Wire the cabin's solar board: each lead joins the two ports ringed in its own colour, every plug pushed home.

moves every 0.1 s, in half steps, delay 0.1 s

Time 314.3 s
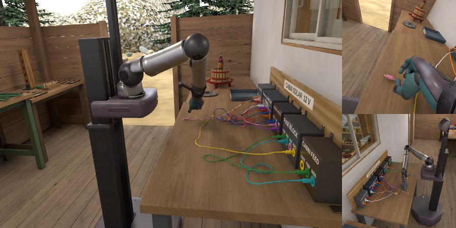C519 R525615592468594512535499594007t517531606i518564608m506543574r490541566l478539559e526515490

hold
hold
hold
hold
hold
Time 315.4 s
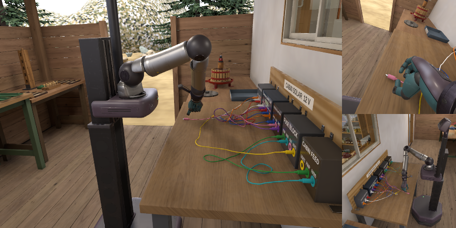C519 R523620595468594511533500594011t518529606i518565608m506543574r490541566l478539559e529517494

R484554508
R490534503
R496518500
hold
hold
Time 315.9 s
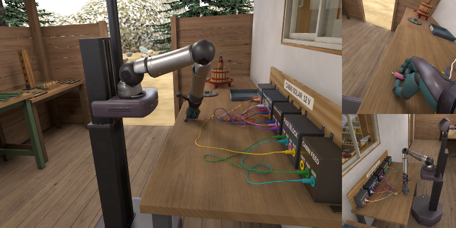C519 R520630597467594511532500595011t518528606i518565607m506543574r490541566l478539559e533521501

Rt499500501
Ri499500501
hold
Rt499499502
Rt499504501i500496501
Rt500505501
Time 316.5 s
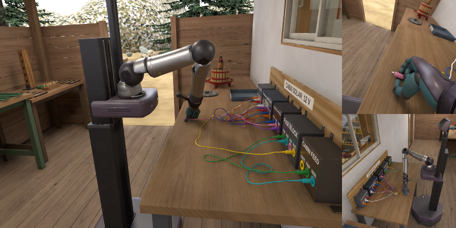C519 R520630597467594511531500595011t518529606i517565607m506543574r490541566l478539559e533521501

Ri501495500
Ri501495500
Rt499502500i500495500
Rt499499500i500495500
Rt500506496i501493496m500500499r500500499l500500499
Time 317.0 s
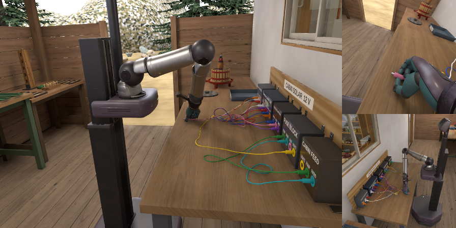C519 R521630597467594511532500595004t518533606i518559608m506543574r490541566l478539559e533521501

Rt501517490i503485489m500500497r500500497l500500497
Rt503525484i505479483l501500497
Rt503523486i505480486m500500497r500500497
R494492501t503524485i504478485m500500497r500500497l501501498
R489478504500502500500m500500497l500500498
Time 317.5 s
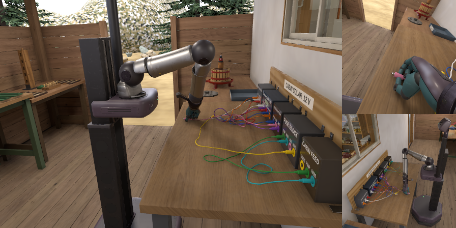C519 R520631597467594511531500595000t518535604i519557606m507543571r490541563l479539557e533521501

R478468513500504500500t503523486i505478486m500500497r500500497l500500498
R461468524500508500500t502519489i504481488m500500497l500500498
R448476534500512500500t501515492i503485491m500500497r499501497l500501498
R441480538500514500500t501511494i502489493m500500497l500501498
R440482541500514500500t501510495i502489494m500500497r500501497l500501498
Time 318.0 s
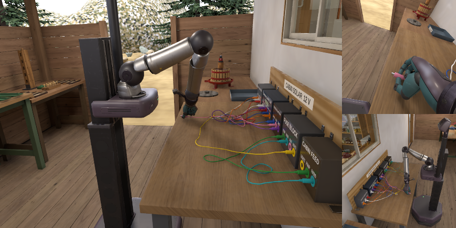C519 R515626600467594512535500594000t518535605i519557607m507544566r490541559l479540553e532510513

R439484539500514500500r500501498l500501498
R439484539499514498500
R443486537501514497500m500501499r500502499
R451488532501512497500
R469492519
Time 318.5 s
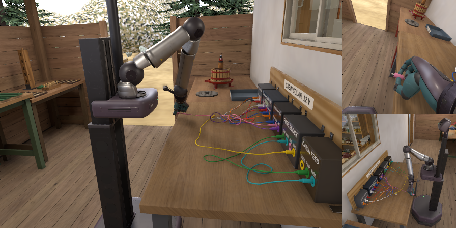C519 R503623609469594515544500590001t518535606i518557607m507544563r490542556l478542551e526497540

hold
hold
hold
hold
hold
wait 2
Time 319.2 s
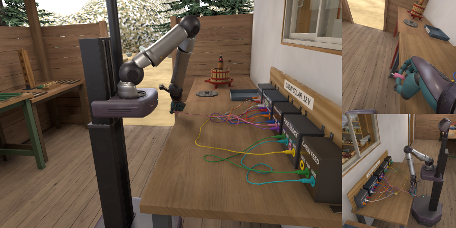C519 R500622612470594516547500588001t518535606i519557607m507545563r490543555l478542551e524494547

hold
R480496510
R460494519t502509495i502491495
R442490528500498500500t502508496i502492496
R440488529500500500500t501507497i501492496
R455484522500510500500i501493496
R478480513500524500500t501506497
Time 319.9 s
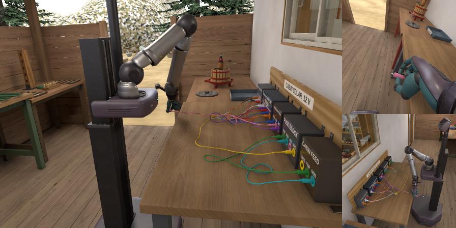C519 R493621616470594516547500588002t518534606i519557608m507545563r490543555l478542551e520493555

R514468501500546500500
R542460489500566500500i500493496
R564452482500580500500
R573448477500588500500t501507497i501492496
R577446477499590498500t501509496i502491495
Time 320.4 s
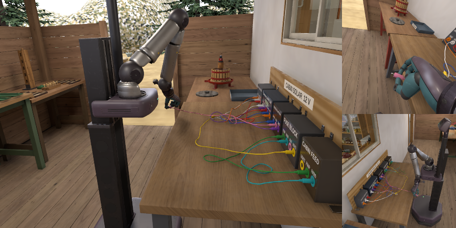C519 R496615617476594525573500568002t519534606i518557608m507545563r490543555l478542551e510485561

R576446475499592498500t501511495i502490494
R572450473499592498500t501512494i502488493
R567454464500592500500t502513493i503487492
R559462446500592500500t502514493
R551470430500592500500t502515492i503485492
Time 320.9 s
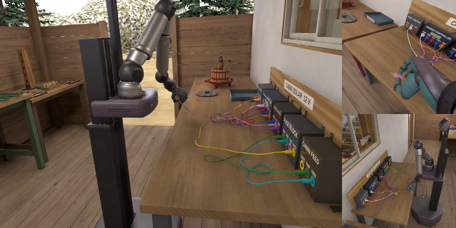C519 R512604612496594534599500511001t518534606i519557607m507545563r490543555l478542551e494473562

R541478410499592498500
R535486395499592498500
R530492384500592500500
R528494380500592500500
R529494378500592500500
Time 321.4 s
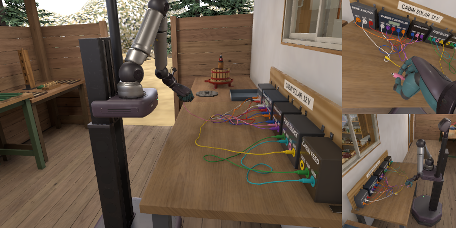C519 R522600594518594530586500448001t519534606i519557608m507545563r490543555l478542551e488470561

R532494375498592501500
R543498367498590501500
R556500357501586502500
R567504348501576502500t501513493i502487492m500501500
R578508346503564501500t501509496i502491495
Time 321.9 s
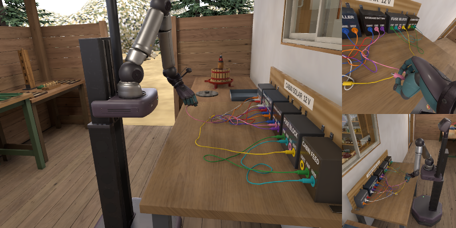C519 R530599567532594513537500407001t519534606i519557608m507545563r490543555l478542551e492469556

R585512346503550501500t500507497i500493496e540510455
R591514349504538500500t501507497
R595516352504526500500t501509496i500491495
R598518352504520500500t502510495i502490494
R599518354504516500500t502512494i503489493
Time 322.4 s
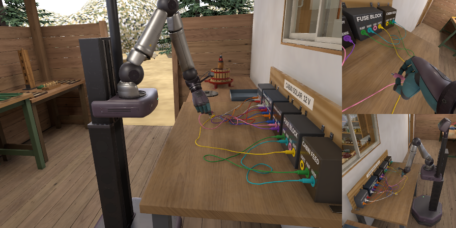C519 R548602535534594504502504400002t518534606i518557608m507545563r490543555l478542551e500471545

R600518356503514498500t502513493i503487492
R600518356503512498500t502515493i501486491
R602518355503512498500t502516492i499485491
R602520355504514500500i503486492
R599520359506514499500
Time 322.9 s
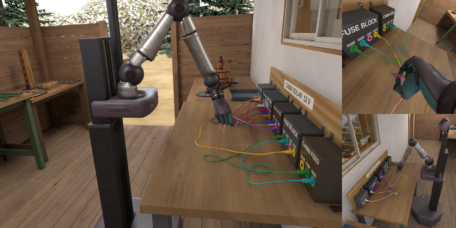C519 R569606506534594503492507401002t519534606i518557608m507545563r490543555l478542551e512478532

R594522369503512498500
R585522381503508498500
R572524403
R557522424
R537516452499502498500
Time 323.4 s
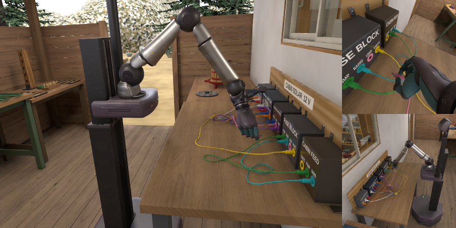C519 R588611479535594504484510402001t519535606i518557608m507545563r490543555l478542551e521490515

R518506475
hold
Rt501511494i502489493
R499500498t500506497i501493496
hold
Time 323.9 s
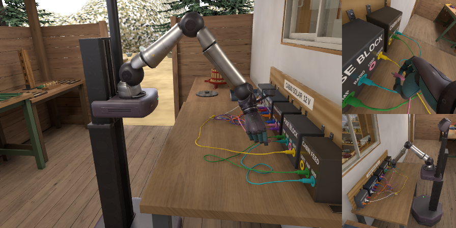C519 R593613473535594503483509402002t519534606i518557608m507545563r490543555l478542551e523494511

Rt500507497
R497498499
R508498498500498500500
R527498491501494502500
R549502485502490503500e514530477
